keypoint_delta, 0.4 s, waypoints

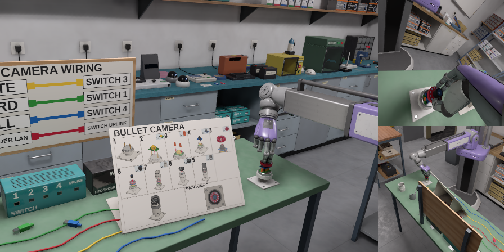R 313 504 1108, 0 100 0, -19 0 -98, 26, tips 15 26 122, 24 68 123, 6 68 122, -8 32 78, -18 32 70. Base. Camera 604, 3 35 94, 100 -8 0

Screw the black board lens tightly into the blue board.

R499500500500501494502501505t500505500i500499500m500497501r500500500l500500500 B500500500
